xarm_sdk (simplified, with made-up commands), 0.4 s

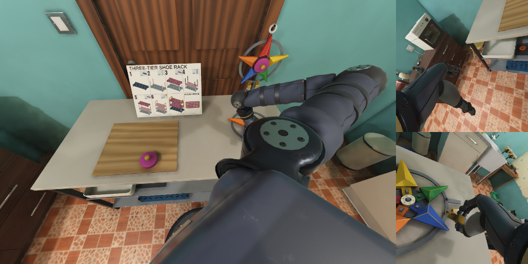R 155 -540 79, 0 1 -100, -97 -23 0, 19, tips 15 28 124, 24 63 125, 6 63 125, -10 43 56, -22 42 51. L 333 382 189, 0 0 -100, -100 0 0, 96, tips 15 12 123, 21 -106 124, 4 -106 125, -13 -107 122, -28 -104 102. Base. Head -49 52. Camera 99 -57 625, 40 -46 -79, -76 -65 0
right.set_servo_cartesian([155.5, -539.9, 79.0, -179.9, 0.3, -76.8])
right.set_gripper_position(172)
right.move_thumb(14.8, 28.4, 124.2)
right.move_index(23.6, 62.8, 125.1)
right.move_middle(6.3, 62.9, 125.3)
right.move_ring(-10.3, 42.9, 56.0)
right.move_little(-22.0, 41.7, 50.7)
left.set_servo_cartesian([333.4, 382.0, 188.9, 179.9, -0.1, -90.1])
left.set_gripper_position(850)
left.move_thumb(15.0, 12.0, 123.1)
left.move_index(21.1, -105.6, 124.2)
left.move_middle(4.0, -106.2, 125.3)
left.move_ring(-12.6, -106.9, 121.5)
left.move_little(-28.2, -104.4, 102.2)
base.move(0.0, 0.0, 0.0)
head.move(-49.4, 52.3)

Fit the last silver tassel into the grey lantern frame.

right.set_servo_cartesian([105.9, -568.7, 77.5, -179.9, 0.4, -59.1])
right.set_gripper_position(40)
right.move_thumb(15.1, 40.5, 121.2)
right.move_index(22.7, 56.3, 123.2)
right.move_middle(5.5, 56.4, 122.9)
right.move_ring(-10.6, 42.6, 55.8)
right.move_little(-21.3, 40.9, 51.3)
left.set_servo_cartesian([333.5, 382.2, 188.8, 179.9, -0.1, -90.1])
